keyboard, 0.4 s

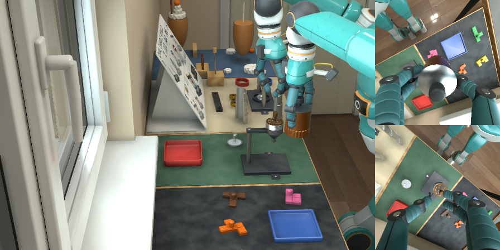R 217 606 1382, 10 99 -3, 65 -9 -76, 21, tips 0 -20 145, 12 18 146, -12 18 146. L 242 584 1173, 0 100 1, -47 1 -88, 48, tips 0 33 145, 12 -34 147, -12 -31 146. Base. Camera 836, -1 46 89, 100 2 0

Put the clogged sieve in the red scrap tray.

R> a2 f2 s17 L> d3 s18 x15
